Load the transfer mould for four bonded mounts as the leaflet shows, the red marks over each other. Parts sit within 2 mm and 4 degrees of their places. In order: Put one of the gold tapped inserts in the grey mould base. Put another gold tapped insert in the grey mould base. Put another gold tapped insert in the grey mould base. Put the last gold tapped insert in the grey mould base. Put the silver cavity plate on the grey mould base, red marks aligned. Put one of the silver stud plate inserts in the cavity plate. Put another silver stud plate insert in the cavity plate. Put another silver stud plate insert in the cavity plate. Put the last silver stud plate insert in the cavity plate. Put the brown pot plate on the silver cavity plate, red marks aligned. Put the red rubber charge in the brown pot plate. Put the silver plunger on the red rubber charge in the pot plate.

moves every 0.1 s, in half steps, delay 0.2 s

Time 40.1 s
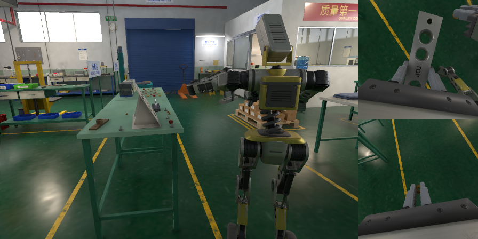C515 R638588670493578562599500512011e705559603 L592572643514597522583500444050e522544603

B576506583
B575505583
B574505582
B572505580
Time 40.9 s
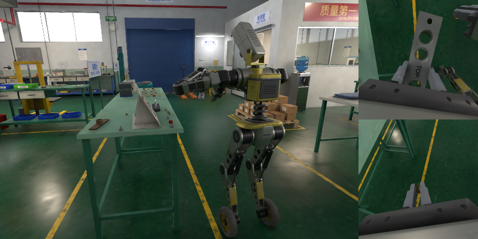C515 R569588721464578552582500557011e660559693 L541572675503597526599500489050e499544607

B563504569
B560504565
B557503562
B553503559
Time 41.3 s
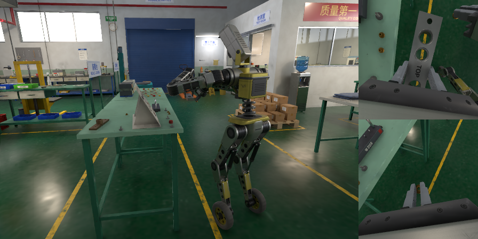C515 R533588731454578543568500573011e627559724 L515572680497597526599500511050e488544605

B550502556
B547502552
B544502548
L503488499 B541502544
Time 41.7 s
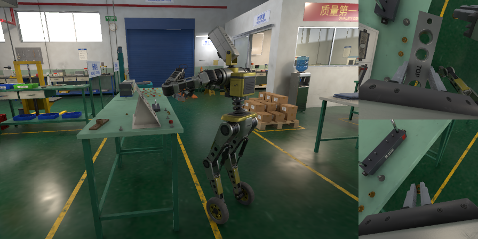C515 R502588734447578534554500584011e596559743 L493572681493597525596500528050e480544601

R503498499 B537501540
B533501536
L503488499 B528501531
R503498499 B524501527
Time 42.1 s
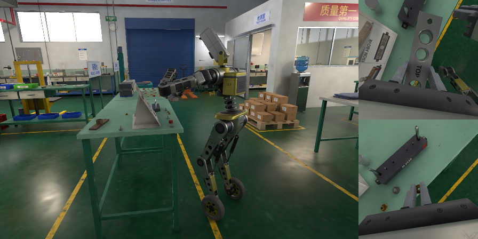C515 R478588732443578527543500590011e571559754 L477572679490597524591500540050e475544598

B520500523
B517500518
R503498502 L504488500 B513500513
B508500508
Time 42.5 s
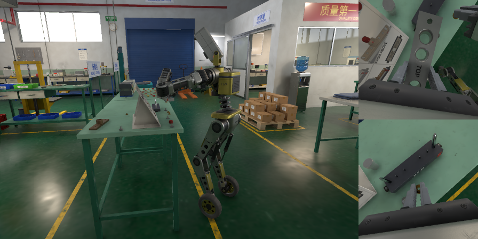C515 R464588730441578522535500594011e554559759 L467572676488597523588500548050e471544596

B503500504
L503486499
hold
hold
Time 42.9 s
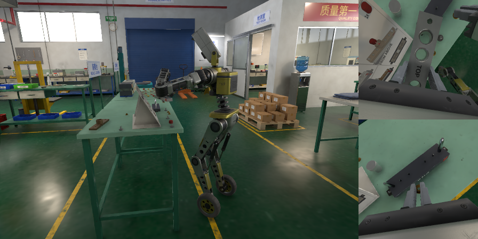C515 R459588729441578520532500595011e549559761 L464572675487597522586500550050e470545595

hold
R483492522500494500500 L484476514
R462486544500486500500 L462462530
R444482564499482502500 L441450547
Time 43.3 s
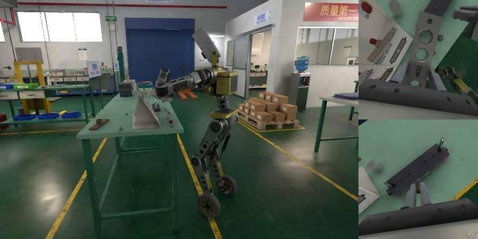C515 R459588729441578520532500595011e549559761 L464572675487597522586500550050e470545595

R439480572499478502500 L433446552e474478562
R437478576499478502500 L429440554e476466563
R439478572501480503500 L430440553e479462565
R449490557502484501500 L438446548e485468560
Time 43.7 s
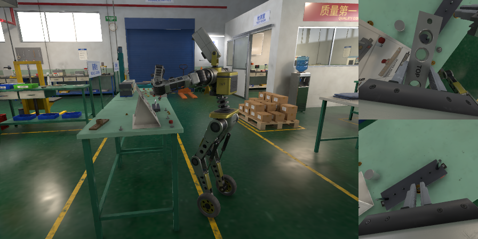C515 R447585743439578511518500598011e548554763 L451564685487597522587500550050e466543607

R464502541502488501500 L451452540e490464546
R481512521 L467462526e493464529
R496516507500498500500 L481470514e497472512
R501510498 L494480506e498484506
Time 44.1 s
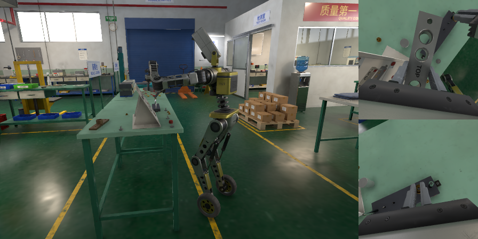C515 R437584754437578505508500600011e543548760 L438556695487597522586500550050e462536619

Le500496500
hold
hold
hold
